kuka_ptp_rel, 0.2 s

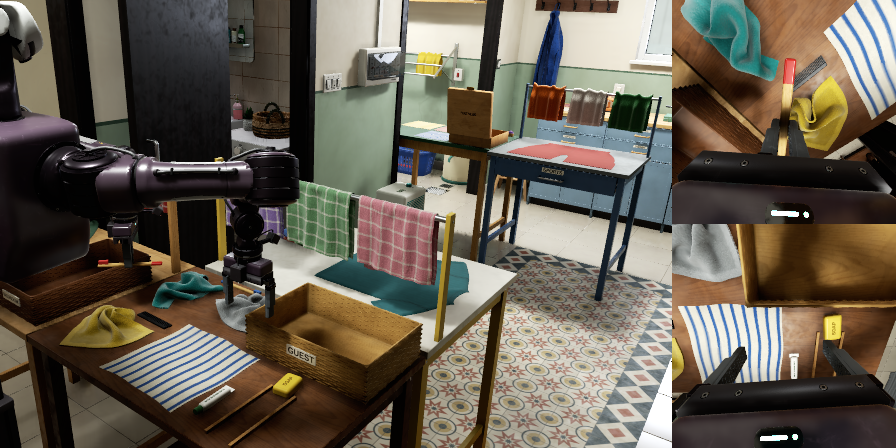R joints 97 59 -116 112 -70 -4 141, 415 -263 171, 0 -1 -100, 0 -100 1, 110. L joints 89 42 -107 105 -73 -5 103, 438 177 161, -1 -1 -100, -77 -64 1, 12. Torso joints 836. Base. Camera -562 -1077 839, 81 48 -34, 52 -85 3

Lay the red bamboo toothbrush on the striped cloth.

R: PTP_REL {A1 -0.01, A2 0.00, A3 -0.01, A4 -0.10, A5 0.02, A6 0.05, A7 -0.10}
L: PTP_REL {A1 0.04, A2 -0.35, A3 -0.01, A4 -0.04, A5 -0.14, A6 -0.25, A7 0.27}
L: GRIP(9.5)
SET_base({forward 13.1, left -40.0, turn_left 0.14})
